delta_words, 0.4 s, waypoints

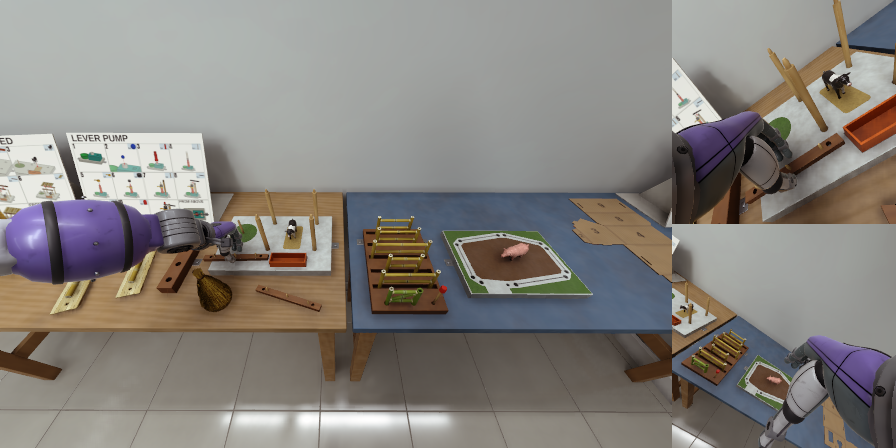R 401 80 119, 0 100 0, 0 0 100, 96, tips 15 -12 123, 21 106 124, 4 106 125, -13 107 122. L -284 498 389, 0 100 -1, 2 -1 -100, 24, tips 15 -26 125, 23 -64 126, 6 -68 125, -10 -40 66. Base. Head 0 45. Camera 551, 0 70 71, 100 0 0

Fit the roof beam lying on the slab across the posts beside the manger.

R right 0 L down 13 tipaway 0 close 24t500492500i500509500m500508500r500500500 B500500500
